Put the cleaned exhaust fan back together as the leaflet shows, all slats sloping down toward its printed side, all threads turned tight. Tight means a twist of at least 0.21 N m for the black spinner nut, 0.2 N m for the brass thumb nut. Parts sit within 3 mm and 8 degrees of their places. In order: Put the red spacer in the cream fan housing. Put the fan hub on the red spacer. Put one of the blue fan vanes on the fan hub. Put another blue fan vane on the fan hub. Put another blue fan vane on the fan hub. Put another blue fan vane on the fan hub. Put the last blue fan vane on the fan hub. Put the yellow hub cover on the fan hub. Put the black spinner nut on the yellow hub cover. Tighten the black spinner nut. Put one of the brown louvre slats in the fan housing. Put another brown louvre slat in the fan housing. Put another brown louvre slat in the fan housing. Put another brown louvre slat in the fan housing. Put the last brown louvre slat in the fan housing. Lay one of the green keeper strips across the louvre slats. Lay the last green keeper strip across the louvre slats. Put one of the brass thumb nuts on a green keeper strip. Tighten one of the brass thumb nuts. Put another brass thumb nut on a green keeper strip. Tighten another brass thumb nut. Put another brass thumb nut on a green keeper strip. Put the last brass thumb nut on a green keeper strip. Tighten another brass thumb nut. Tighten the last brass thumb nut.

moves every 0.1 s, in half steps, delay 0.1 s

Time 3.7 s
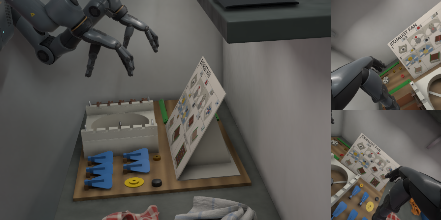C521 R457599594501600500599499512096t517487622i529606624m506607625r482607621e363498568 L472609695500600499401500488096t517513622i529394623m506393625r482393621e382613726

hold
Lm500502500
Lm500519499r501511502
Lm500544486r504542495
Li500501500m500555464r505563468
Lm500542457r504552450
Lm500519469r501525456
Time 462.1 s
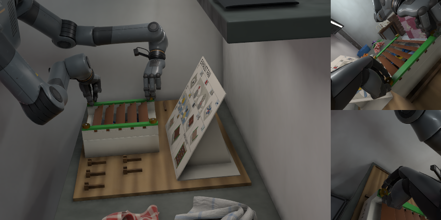C521 R425652682504599517512483598014t510531622i525561624m506561625r486543557e414610561 L481651686498599485515515598009t516468622i525435625m506449621r486457557e401596714

Rt504509498i500495499m500495498 Lt501491498i500506499m500501500
Rt500499500i500501500m500501500 Lt500501500i500499500m500499500
Rt500499500i500501500m500502500 L487502501500502503500t500501500i500499500m500498500
Rt500498500i500501500m500502500 Lt500501500i500498500m500497500
Rt500498500i500501499m500503500 Lt500502499m500496500
Rt501495500i500504499m500506500r500499502 Lt500505500i500495500m500489502r500501501
Rt504491501i501511500m500511500r500499505 Lt501512500i501491499m500477503r500501505
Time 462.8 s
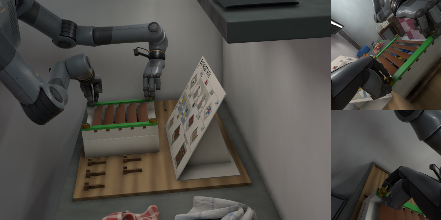C521 R426652682504599516514483598019t510528623i525564625m506563625r486543557e413610561 L480652686498599485516516598013t516470623i525432626m506449620r486457557e401596714

Rt505492501i501509500m500509500r500499505 Lt501509501i501493499m500472504r500503507
Rt505495501r500499506 Li500498499m500472504r500502507
Ri500501500r500499505 L499500499m500492502r500501505
Rr500499504 Li500501500m500503501r500500503
Rt501500500 Lm500507500
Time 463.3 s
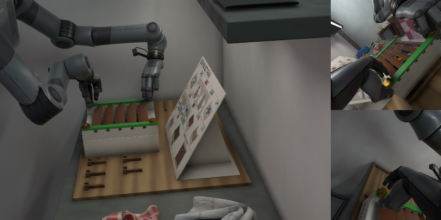C521 R426652682504599516514483598038t516520624i526574624m506574625r487541564e413610561 L479652686497599485516515598042t516480623i526426624m506419624r487460565e401596714

Rr500500501 Lm500505500r500500501
Rr500500501
R499496499 L499494499
R499488499 L500486500
R503470492500496500500 L500466506
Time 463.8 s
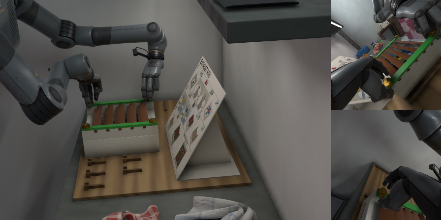C521 R426652682504599516514483598038t516520624i526574625m506574625r487540567e413610561 L479651686497599485516515598038t516480623i526426625m506426625r487460567e401596714

R508454479499490501500 L498444513501498499500
R518460448494476500500 L495426537507494499500
R528476418492460500500 L493418563510490499500
R536488394489450499500 L490428584514486498500
R541498384487446501500 L488450594516484499500
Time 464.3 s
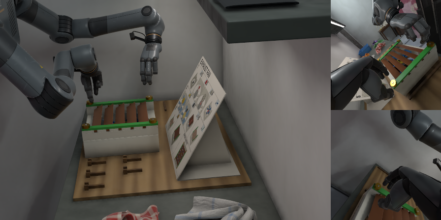C521 R429643671502599513496487599038t517520624i526574625m506574625r487540567e424601552 L478635694499599489512511599038t516480623i526426625m506426625r487460567e397591721

R542500380486444499500 L490472582514486501500
R541500382487444498500 L493490561511490501500e488478522
R541500382492458500500 L497500532
R541500379494474500500 L500500508
R540502374497486500500
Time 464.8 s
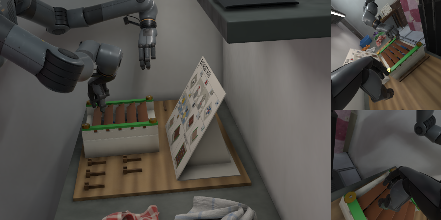C521 R441643636501600503449498586038t517520624i526574625m506574625r487540567e433577529 L476629713500600500501500600038t516480623i526426625m506426625r487460567e393585728

R540502374
R540502377
R541502382 L499500501
R539504383e463464447
R538502387e469462458
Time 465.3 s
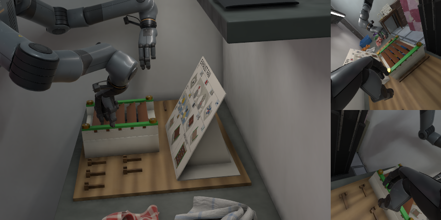C521 R451643606501600503445498584038t517520624i526574625m506574625r487540567e425571513 L476628713500600500501500600038t516480623i526426625m506426625r487460567e393585728

R530502408e475474469
R520502436
R511500468
R505500490
hold
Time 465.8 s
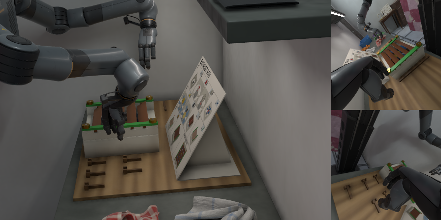C521 R458643585501600503445498584038t517520624i526574625m506574625r487540567e418565505 L476628713500600500501500600038t516480623i526426625m506426625r487460567e393585728

hold
hold
hold
L499498499
hold
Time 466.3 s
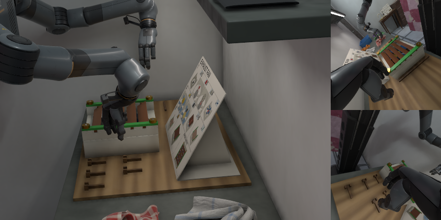C521 R459643585501600502445499584038t517520624i526574625m506574625r487540567e418565505 L476628713500600500501500600038t516480623i526426625m506426625r487460567e393585728

hold
hold
hold
hold
hold
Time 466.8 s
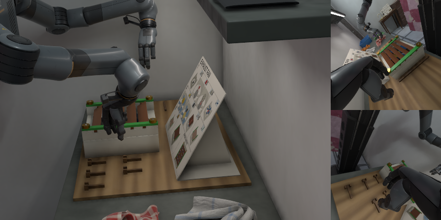C521 R459643585501600502445499584038t517520624i526574625m506574625r487540567e418565505 L476628713500600500501500600038t516480623i526426625m506426625r487460567e393585728

hold
hold
hold
hold
hold
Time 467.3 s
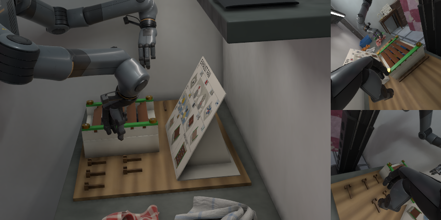C521 R459643585501600502445499584038t517520624i526574625m506574625r487540567e418565505 L476628713500600500501500600038t516480623i526426625m506426625r487460567e393585728

done
